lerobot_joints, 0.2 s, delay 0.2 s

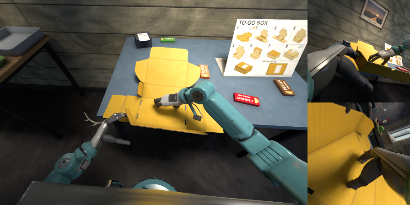R joints 40 21 -44 99 50 -65 -49, 502 -38 818, 36 1 -93, 3 100 2, 79, tips 15 0 124, 21 94 125, 4 95 125. L joints -26 24 -5 119 121 -20 -43, 356 138 844, 33 -89 -32, -92 -23 -31, 96, tips 15 12 123, 21 -105 124, 4 -106 125. Torso joints 280. Base. Head 4 54. Camera 150 5 1326, 59 4 -81, 7 -100 0
{"right_j1.pos": 40.4, "right_j2.pos": 21.4, "right_j3.pos": -44.2, "right_j4.pos": 98.9, "right_j5.pos": 50.3, "right_j6.pos": -65.2, "right_j7.pos": -49.2, "right_grip.pos": 82, "right_thumb_x.pos": 15.2, "right_thumb_y.pos": 0.4, "right_thumb_z.pos": 124.4, "right_index_x.pos": 21.4, "right_index_y.pos": 93.6, "right_index_z.pos": 125.1, "right_middle_x.pos": 3.8, "right_middle_y.pos": 94.8, "right_middle_z.pos": 125.1, "left_j1.pos": -26.4, "left_j2.pos": 23.7, "left_j3.pos": -5.4, "left_j4.pos": 118.7, "left_j5.pos": 120.9, "left_j6.pos": -19.8, "left_j7.pos": -43.5, "left_grip.pos": 100, "left_thumb_x.pos": 15.2, "left_thumb_y.pos": 12.2, "left_thumb_z.pos": 123.0, "left_index_x.pos": 21.0, "left_index_y.pos": -105.3, "left_index_z.pos": 124.3, "left_middle_x.pos": 4.3, "left_middle_y.pos": -106.4, "left_middle_z.pos": 125.1, "t1.pos": 280.2, "forward.pos": 0.0, "left.pos": 0.0, "turn_left.pos": 0.0, "pan.pos": 4.0, "tilt.pos": 54.0}

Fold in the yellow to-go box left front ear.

{"right_j1.pos": 39.3, "right_j2.pos": 21.5, "right_j3.pos": -44.2, "right_j4.pos": 97.4, "right_j5.pos": 51.6, "right_j6.pos": -63.6, "right_j7.pos": -50.9, "right_grip.pos": 78, "right_thumb_x.pos": 25.3, "right_thumb_y.pos": 6.4, "right_thumb_z.pos": 125.0, "right_index_x.pos": 23.4, "right_index_y.pos": 96.6, "right_index_z.pos": 125.1, "right_middle_x.pos": 3.8, "right_middle_y.pos": 94.7, "right_middle_z.pos": 125.4, "left_j1.pos": -16.1, "left_j2.pos": 31.5, "left_j3.pos": -17.9, "left_j4.pos": 116.1, "left_j5.pos": 119.8, "left_j6.pos": -15.7, "left_j7.pos": -37.6, "left_grip.pos": 100, "left_thumb_x.pos": 15.1, "left_thumb_y.pos": 12.0, "left_thumb_z.pos": 123.1, "left_index_x.pos": 21.4, "left_index_y.pos": -105.8, "left_index_z.pos": 124.1, "left_middle_x.pos": 4.2, "left_middle_y.pos": -106.2, "left_middle_z.pos": 125.1, "t1.pos": 278.5, "forward.pos": -0.1, "left.pos": 0.0, "turn_left.pos": 0.0, "pan.pos": 4.1, "tilt.pos": 54.0}
